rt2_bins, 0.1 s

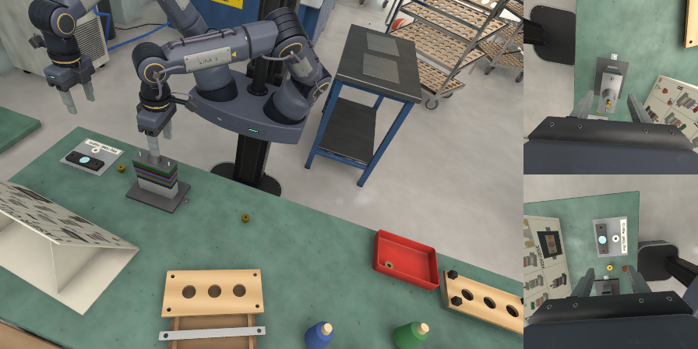R 490 -369 1032, 0 0 -100, -100 0 0, 60. L 524 -103 1022, -1 0 -100, 100 9 -1, 62. Base. Camera 1032 253 1576, -68 -10 -73, -30 94 16

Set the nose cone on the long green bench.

0 128 128 128 128 128 128 117 128 125 119 128 129 125 112 128 128 128
